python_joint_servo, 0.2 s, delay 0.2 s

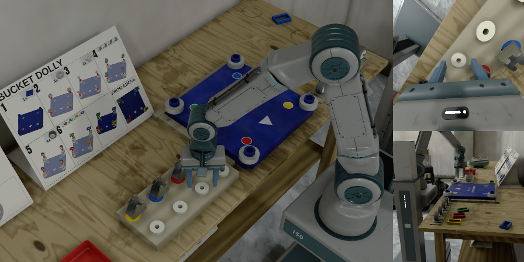R joints 59 14 4 124 -1 42 -100, 281 -320 64, 0 1 -100, 72 -69 0, 56. Torso joints 452. Base. Camera 955 283 1200, -51 -47 -72, -69 73 1
arm.servo_j([1.030, 0.243, 0.070, 2.168, -0.022, 0.736, -1.751])
arm.gripper.move(0.056)
torso.move(0.452)
base.move(0.000, 0.000, 0.000)

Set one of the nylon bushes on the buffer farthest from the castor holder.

arm.servo_j([1.030, 0.258, 0.070, 2.172, -0.021, 0.717, -1.753])
